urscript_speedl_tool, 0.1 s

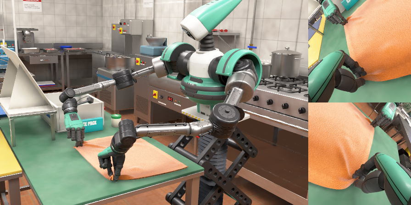R -313 531 1341, 0 100 0, 50 0 -86, 0, tips 14 36 125, 25 49 125, 5 50 125, -9 40 62, -21 40 56. L -121 531 1051, 0 100 0, 58 0 -81, 1, tips 12 -34 125, 24 -49 125, 6 -52 125, -10 -43 56, -22 -42 51. Base. Camera 548, 1 24 97, 100 -3 0

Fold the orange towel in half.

speedl(in_tool([0.001, 0.000, -0.032, 0.00, 0.00, 0.00]), a=5) # right
rq_move(255) # right
set_thumb([0.000, 0.000, 0.000]) # right
set_index([0.000, 0.000, 0.000]) # right
set_middle([0.000, 0.000, 0.000]) # right
set_ring([0.000, 0.000, 0.000]) # right
set_little([-0.003, 0.011, -0.013]) # right
speedl(in_tool([0.002, -0.003, -0.030, 0.00, 0.00, 0.00]), a=5) # left
rq_move(255) # left
set_thumb([0.000, 0.000, 0.000]) # left
set_index([0.000, 0.000, 0.000]) # left
set_middle([0.000, 0.000, 0.000]) # left
set_ring([0.000, 0.000, 0.000]) # left
set_little([0.000, 0.000, 0.000]) # left
set_base([0.000, 0.000, 0.00])
